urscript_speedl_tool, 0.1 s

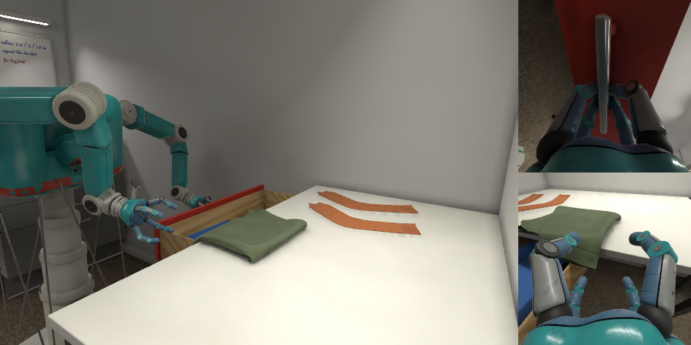R -254 329 841, 94 22 -26, -33 69 -64, 89, tips 0 -51 123, 51 0 123, 0 51 123, -51 0 123. L -189 474 1326, 80 26 -54, 55 -68 49, 0, tips 0 7 120, 5 0 122, 0 -5 124, -4 0 122. Base. Camera 1177, 0 21 98, 100 -2 0

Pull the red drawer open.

speedl(in_tool([0.000, 0.000, 0.000, 0.00, 0.00, 0.00]), a=5) # right
rq_move(75) # right
set_thumb([0.000, 0.000, 0.000]) # right
set_index([0.000, 0.000, 0.000]) # right
set_middle([0.000, 0.000, 0.000]) # right
set_ring([0.000, 0.000, 0.000]) # right
speedl(in_tool([0.017, -0.013, -0.079, 0.01, -0.01, -0.03]), a=5) # left
rq_move(255) # left
set_thumb([0.000, 0.000, 0.000]) # left
set_index([0.000, 0.000, 0.000]) # left
set_middle([0.000, 0.000, 0.000]) # left
set_ring([0.000, 0.000, 0.000]) # left
set_base([0.000, 0.000, 0.00])
